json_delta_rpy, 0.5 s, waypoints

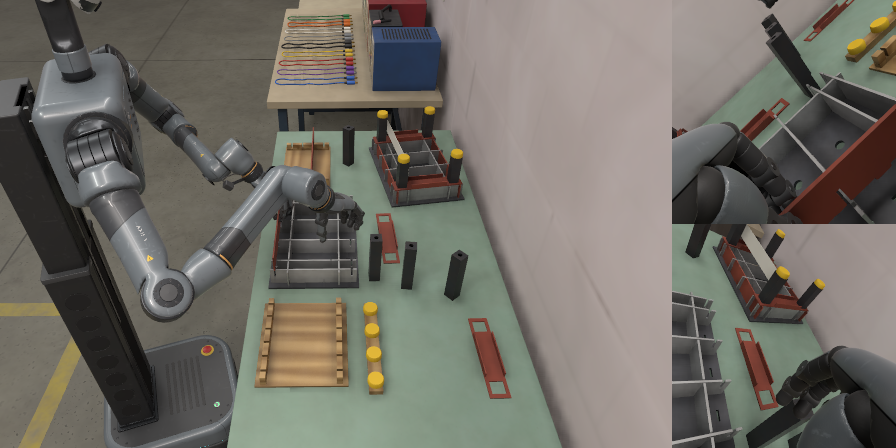R 542 -239 218, 1 1 -100, 89 45 1, 68, tips 17 4 124, 27 89 125, 6 89 124, -16 89 121. L 445 -11 109, 4 -2 -100, -89 45 -5, 0, tips 17 -39 123, 24 -54 125, 6 -53 124, -13 -50 121. Base. Camera 239 -1153 1044, 24 73 -64, 95 -32 -1

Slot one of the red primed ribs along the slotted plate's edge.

{"right": {"position": {"x": -0.5, "y": -0.2, "z": 0.2}, "thumb": {"thumb_x": 0.1, "thumb_y": -0.3, "thumb_z": 0.2}, "index": {"index_x": 0.0, "index_y": -0.2, "index_z": -0.1}, "middle": {"middle_x": 0.0, "middle_y": 0.2, "middle_z": 0.0}, "ring": {"ring_x": -0.5, "ring_y": 0.1, "ring_z": 0.0}}, "left": {"position": {"x": 0.0, "y": -1.1, "z": -25.9}, "rotation": {"roll": 0.0, "pitch": 0.0, "yaw": 0.1}, "thumb": {"thumb_x": 2.3, "thumb_y": -23.0, "thumb_z": -10.0}, "index": {"index_x": -1.2, "index_y": 16.0, "index_z": -7.1}, "middle": {"middle_x": 0.0, "middle_y": 3.0, "middle_z": -1.3}, "ring": {"ring_x": 0.0, "ring_y": 4.8, "ring_z": -2.4}}}
